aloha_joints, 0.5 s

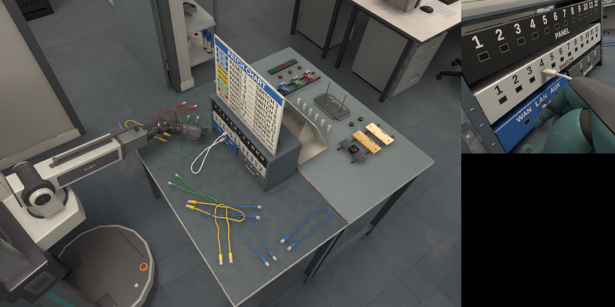R joints 6 79 100 -54 -32 126, 801 -139 109, 78 11 -62, 18 -98 5, 10, tips 15 27 122, 15 67 123, 6 36 87, -8 31 79, -19 32 71. Torso joints 704. Base. Camera 62 -990 1400, 44 40 -80, 67 -74 0
[0.097, 1.383, 0.100, -0.940, -0.559, 2.205, 0.10, 0.015, 0.027, 0.122, 0.015, 0.067, 0.123, 0.006, 0.036, 0.087, -0.008, 0.031, 0.079, -0.019, 0.032, 0.071, 0.704, 0.000, 0.000, 0.000]

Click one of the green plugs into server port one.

[0.040, 1.373, 0.121, -0.365, -0.523, 1.389, 0.10, 0.015, 0.028, 0.122, 0.014, 0.068, 0.123, 0.006, 0.036, 0.087, -0.008, 0.031, 0.078, -0.018, 0.032, 0.071, 0.704, 0.000, 0.000, 0.000]
